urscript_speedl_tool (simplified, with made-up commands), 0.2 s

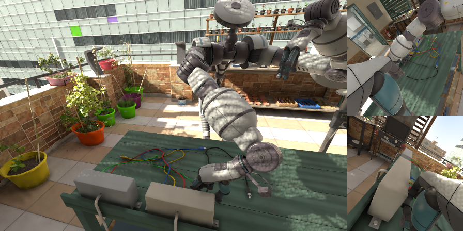R 91 523 358, -19 98 -2, -93 -17 33, 0, tips 23 45 132, 27 70 136, 9 56 78. L 489 175 693, 1 100 0, 77 -1 64, 119, tips 22 14 152, 30 -130 154, 6 -130 154. Base. Camera 568, -2 47 88, 100 4 0

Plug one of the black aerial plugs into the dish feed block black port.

right: speedl(in_tool([0.022, -0.007, -0.003, 0.00, 0.00, 0.00]), a=5)
right: rq_move(255)
right: set_thumb([-0.007, 0.005, -0.010])
right: set_index([-0.002, 0.006, 0.010])
right: set_middle([0.000, 0.000, 0.000])
left: speedl(in_tool([0.000, 0.000, 0.000, 0.00, 0.00, 0.00]), a=5)
left: rq_move(0)
left: set_thumb([0.000, 0.000, 0.000])
left: set_index([0.000, 0.000, 0.000])
left: set_middle([0.000, 0.000, 0.000])
set_base([0.000, 0.000, 0.00])
